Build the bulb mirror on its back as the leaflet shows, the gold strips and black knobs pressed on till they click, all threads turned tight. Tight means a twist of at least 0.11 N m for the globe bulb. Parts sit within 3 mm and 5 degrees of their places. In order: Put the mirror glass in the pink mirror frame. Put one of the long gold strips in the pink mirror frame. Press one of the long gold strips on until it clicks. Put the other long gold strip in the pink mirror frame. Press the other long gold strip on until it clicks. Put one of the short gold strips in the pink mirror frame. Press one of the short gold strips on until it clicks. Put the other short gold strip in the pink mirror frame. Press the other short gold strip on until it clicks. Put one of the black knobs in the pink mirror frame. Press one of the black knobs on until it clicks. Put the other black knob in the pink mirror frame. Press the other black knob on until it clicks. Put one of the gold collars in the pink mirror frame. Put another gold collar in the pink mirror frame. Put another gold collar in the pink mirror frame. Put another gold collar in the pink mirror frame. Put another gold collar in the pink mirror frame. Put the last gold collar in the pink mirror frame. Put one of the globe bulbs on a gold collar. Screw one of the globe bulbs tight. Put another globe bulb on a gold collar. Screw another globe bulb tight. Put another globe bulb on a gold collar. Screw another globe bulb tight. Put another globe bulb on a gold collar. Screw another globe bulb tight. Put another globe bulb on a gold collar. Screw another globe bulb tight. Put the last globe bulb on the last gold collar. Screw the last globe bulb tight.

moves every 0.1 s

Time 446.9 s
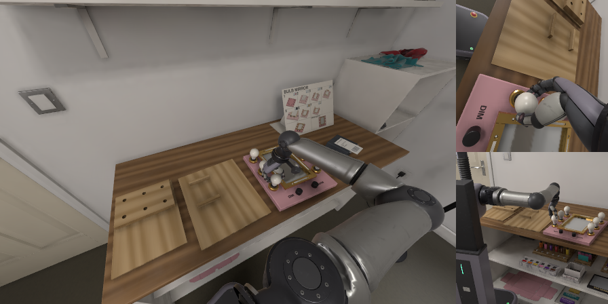C542 R550628349548588493415548524039t513513604i520565605m505565605r492534549e590572288 E460543

R501499504500574500500e499495501
R502499504501574500500
R503499503501574500500r500501499
R503500502501575500500
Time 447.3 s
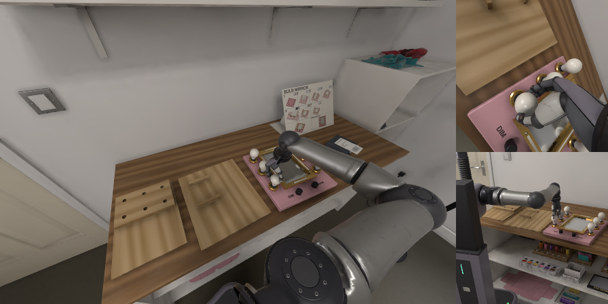C542 R550628349528588460461548578039t513513604i520565605m505565605r492535548e590570288 E460543

R504500501500575500500
R504500500500575500500
R504500499500574500500
R504499498500574499500
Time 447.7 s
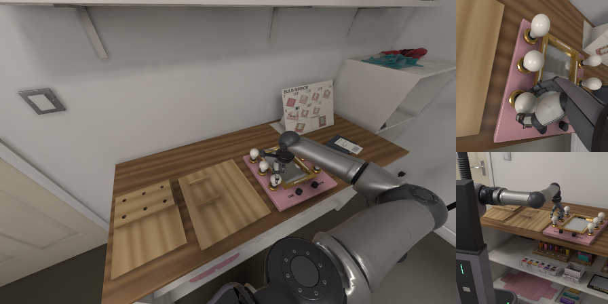C542 R550628349489588453532548582039t512513604i520565605m505565605r492536547e590570287 E460543

R504499497500574499500
R503500496500574499500
R502500495500574499500
R501500495500575499500
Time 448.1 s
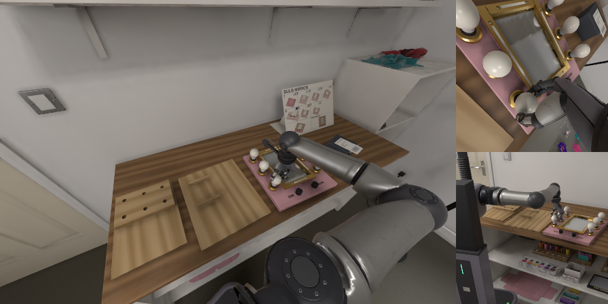C542 R551628349458588476582548532039t512513604i520565605m505565605r492536547e590571288 E460543

R500499494500575500500e499498501
R499499495500570500500t501508499i499495499m500496499
R498499495500560500500t500499500i500499500m500499500
R498500496500545499500t500498500i500501500m500501500
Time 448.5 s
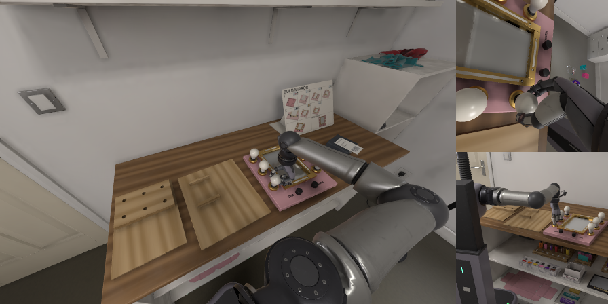C542 R551628349454588513580548464040t512513604i520566605m505566605r492536547e590570287 E460543

Rt500497500i500503500m500502500
R498500499500512500500t500497500i500504500m500504500
R499499500t500497500i500504500m500504500
Rr500499503
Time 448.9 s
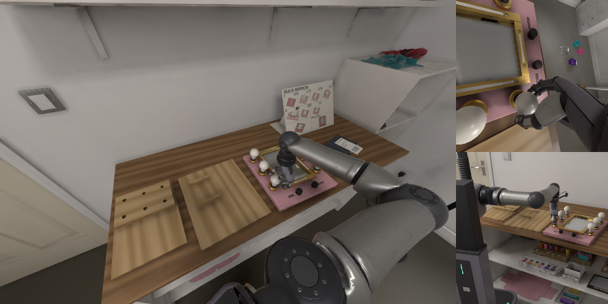C542 R551628348458588523570547447047t512509604i520569606m505569605r492536547e590570288 E460543

Rr500499504
Rr500499505
Rr500499505
R500500500500487500500r500499504
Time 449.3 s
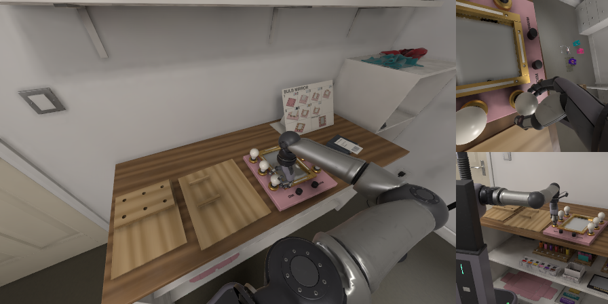C542 R551628349458588523570548447050t512508604i520570605m505570605r492534552e590570287 E460543

R500500502500465500500
R500500504500444499500
R499499505500432499500r500500501
R498499505500427499500
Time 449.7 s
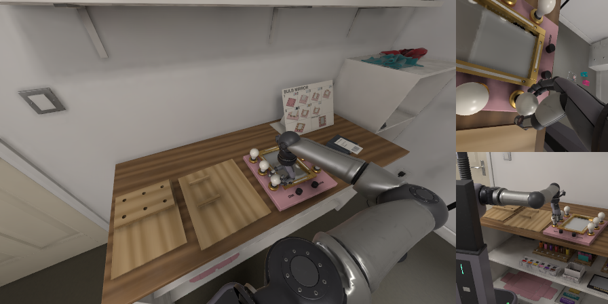C542 R551628349452588500587547487050t512508604i520571605m505570605r492533555e590570288 E460543

R497499505500425500500
R496499504500424500500
R496499503500424500500
R495499502500424500500
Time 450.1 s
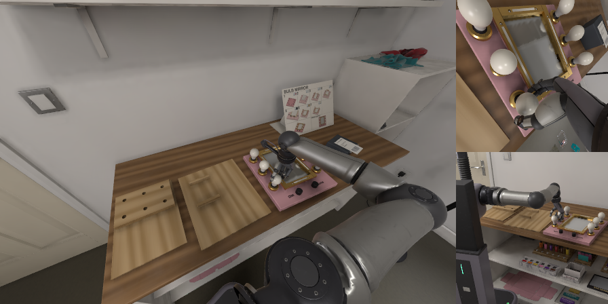C542 R550628349468588464568548556050t512508604i520571605m505571605r492533555e590570288 E460543

R495499501500424500500
R494499501500424500500
R494499500501424500500e499498501
R494499499501425500500
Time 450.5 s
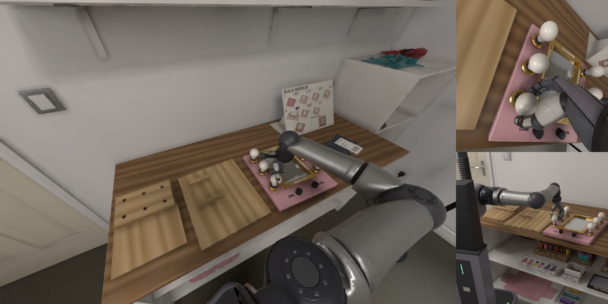C542 R550628349505588452502548588050t512508604i520571605m505571605r492533555e590571288 E460543

R495499497501425500500
R495500496500425500500
R496500495500424500500
R497500495500424500500
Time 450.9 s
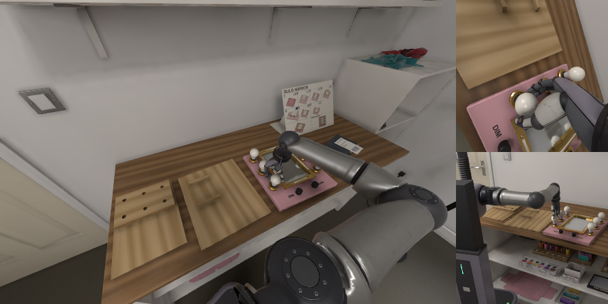C542 R550628349539588472436548560050t512508604i520571605m505571605r492533555e590571288 E460543

R498499495500424500500
R499499495500424500500
R500499495500424500500
R501499495500425500500
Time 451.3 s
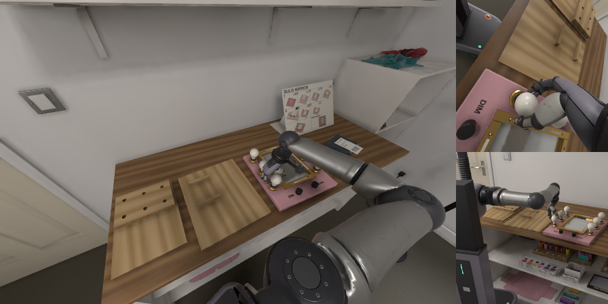C542 R550628349547588511412548491050t512508604i520571605m505571605r492533555e590572288 E460543

R502499495500425501500
R503500496500425501500
R503500497500424500500
R504499498500424500500
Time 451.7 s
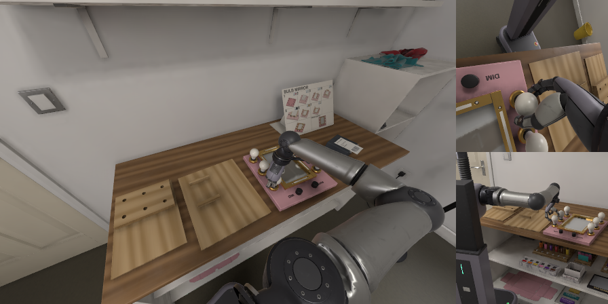C542 R550628348522588542448547429050t512508604i520571605m505571605r492533555e590572288 E460543

R504499499500424500500e500498500
R504499500500430500500t500506500i499492500m501492500e500497500
R503500500500439500500i499490500m501490500e500497500
R502500500500455500500i500495500m500495500
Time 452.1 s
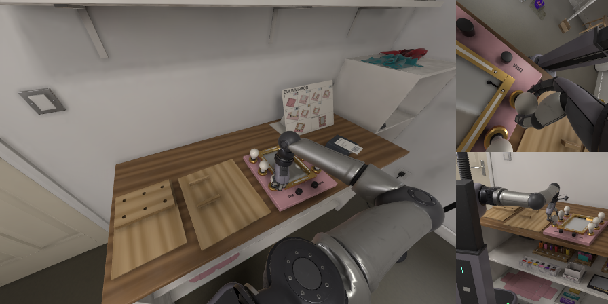C542 R551628348485588545515547413042t512512604i520566606m505566605r492533555e590572288 E460543

Rt501500500i500499500m500499500
R499499500500502500500t501507499i500497499m500497499r500500499
R497499500500533500500t501514498i499493499m500494498r500500498
R495500499500556500500t501518497i499490498m500491497r500500497
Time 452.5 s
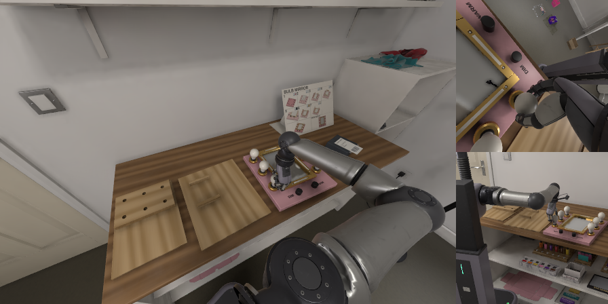C542 R551628348481588544522547415040t512513604i520565605m505565605r492534555e590572288 E460543

R493500499500568500500
R493500500500573500500t502517497i499490498m500490498r500500498
R493499501500575500500r500500498
R494499502500575500500r500500498
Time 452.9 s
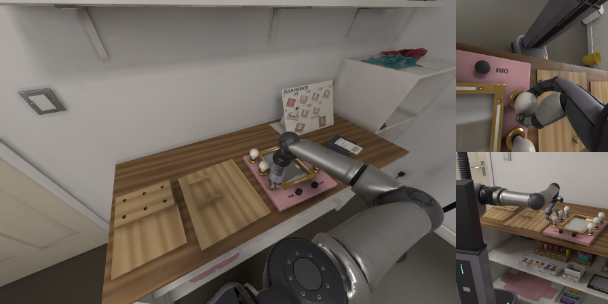C542 R550628348518588544456547424039t512513604i520565605m505565605r492534552e590572288 E460543

R495499503500575500500r500500498
R496499504500575500500
R496499505500575501500r500500498e500495499
R498500505500575501500
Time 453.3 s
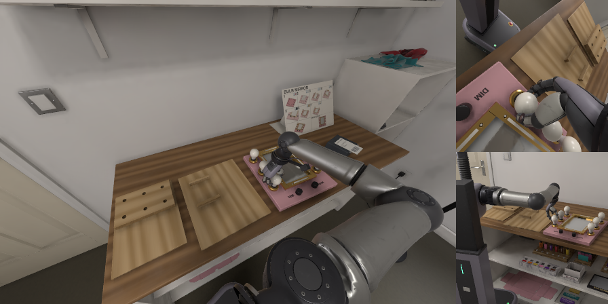C542 R550628349545588516414548482039t512513604i520565605m506565605r492534550e590572288 E460543

R499499505500575500500
R500499505500575500500r500501499
R501499505500576500500
R502499504500576500500
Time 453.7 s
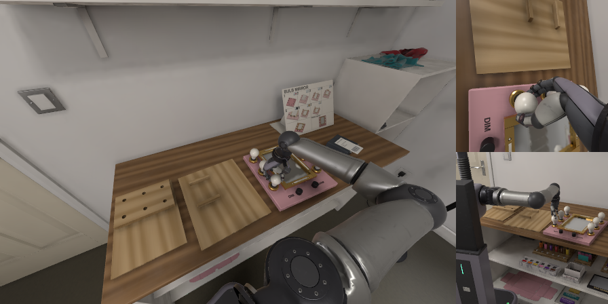C543 R550628349542588477429548552039t512513604i520564605m506564605r492534548e590570288 E460543

R503499503500575500500
R503500502501575500500r500501499
R504499501501575500500
R504499500501575500500
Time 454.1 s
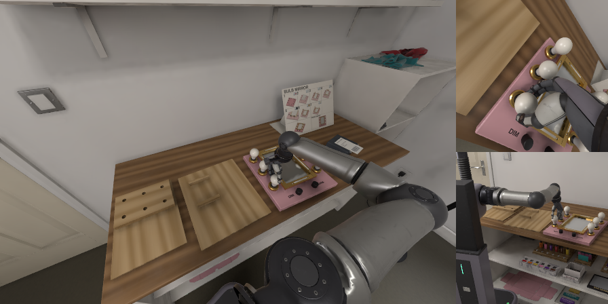C543 R550628349511588453492548588039t512513604i520564605m505564605r492535547e590570288 E460543

R504499499500575500500
R504499498500575500500
R503499497500576500500
R503499496500576499500
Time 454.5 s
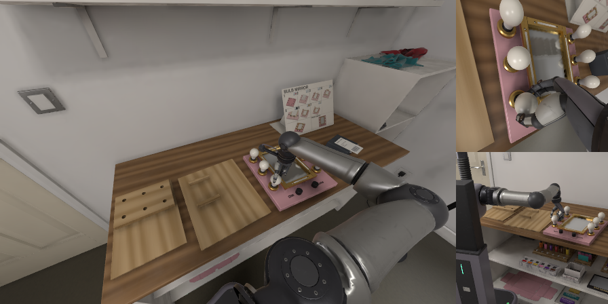C543 R551628349472588461560548564039t511513604i520564605m505565605r492535547e590570287 E460543

R502499495500575499500t504518497r500501500e500498500
R501499495500575499500e499498502
R500499494500575500500e500499500
R499499494500570500500e500500500
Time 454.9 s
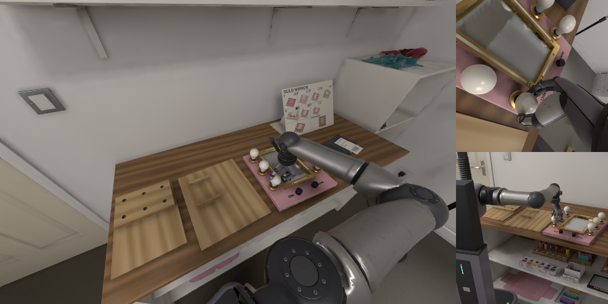C542 R551629349453588494588547498039t510513604i521564605m506565605r492536547e590570287 E460543

R498499495499562500500
R498499496499546500500t508517497
R498499498499528500500
Rt513517497i497490498m499490497
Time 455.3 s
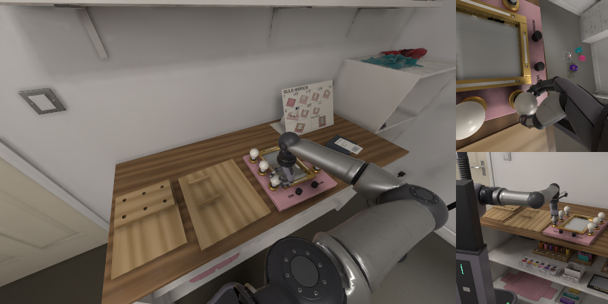C542 R551629348457588520573547451037t506514604i521564605m506565605r492536547e590570288 E460543

hold
Rt515517497
hold
Rt512513498i498492499m499493498
R499499502500501500500t504504500i499497500m500498500
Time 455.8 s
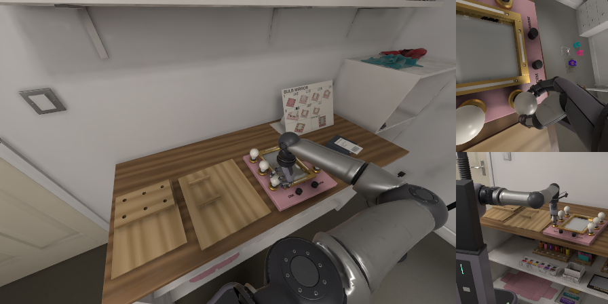C542 R551629348458588522571547448038t507514604i521565605m505564605r492536547e590570288 E460543

R499499502500502500500t499499500i500501500m500501500
R499499501500503500500t499498500i500502500m500502500
R499499501500501500500t499500500i500500499m501500500
R500496500500492500500t500499500i500501500m500501500
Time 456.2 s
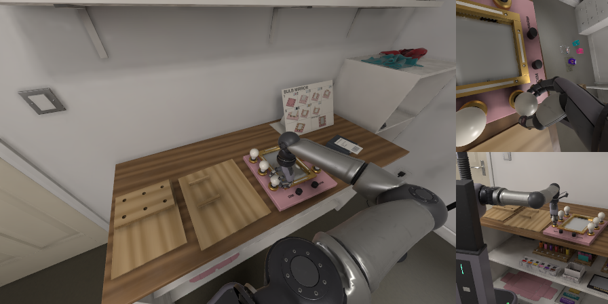C542 R551628348458588522570547447042t505512604i521567605m506567605r492536547e590570288 E460543

R501492500500480500500t501494500i500506500m500506500r500499501
R503487500500470500500t504490500i499511500m500511499r500499504
R503484500500463500500t505492500i499509500r500498505
R504482500500460500500t505495501i499504500m500504500r500498505
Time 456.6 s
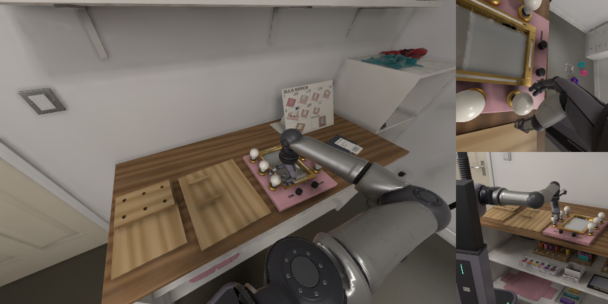C542 R552625348453588508584547472060t509504604i520577605m506577605r492535551e591570287 E460543

R504481499500458499500r500499504
R505477492501460495500t502499500i500499500r500500503
R507472481502463490500i500499500
R511468465504474482500t501500500e509488471
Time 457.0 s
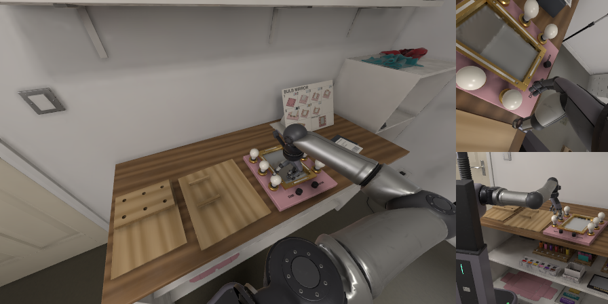C543 R554617344459591489590542512061t512503604i520576605m506576605r492534555e592569283 E460543

R514465452507486476500r500500501e509476461
R515466447509495474500e505466458
R513469449509499475500e501460458
R510475459507500479500e497462466
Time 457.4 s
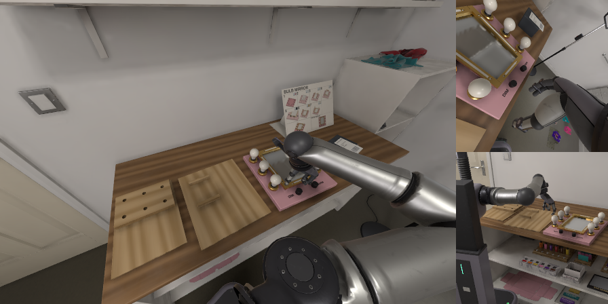C542 R560607328487599496597514522061t512503605i520576605m506576605r492534555e594560271 E460543

R507482469505500484500e496472474
R505488480503500489500
R503492488
R501495494500501497500
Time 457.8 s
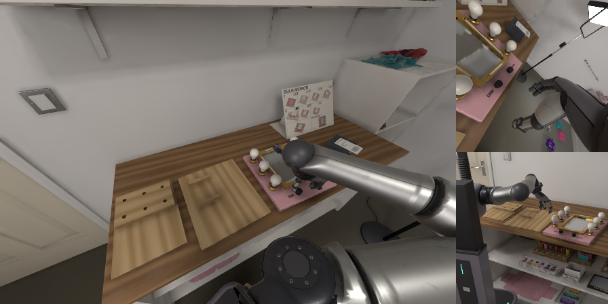C542 R562603322499600500598501522061t512503605i520576605m506576605r492534555e593553264 E460543

hold
hold
hold
hold
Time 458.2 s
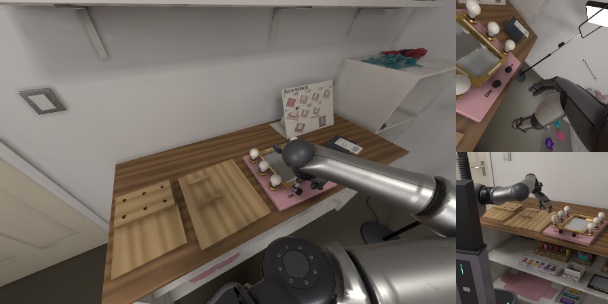C542 R562602321499600499598501521061t512503605i520576605m506576605r492534555e593553264 E460543

hold
hold
hold
hold
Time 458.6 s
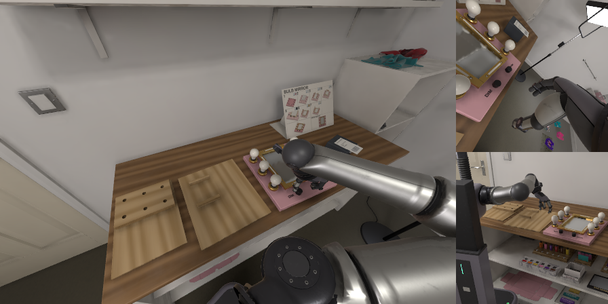C542 R562602321499600499598501521061t512503605i520576605m506576605r492534555e593553264 E460543

hold
hold
hold
hold
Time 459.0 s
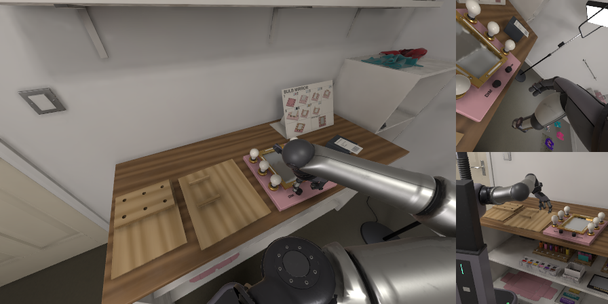C542 R562602321499600499598501521061t512503605i520576605m506576605r492534555e593553264 E460543

done
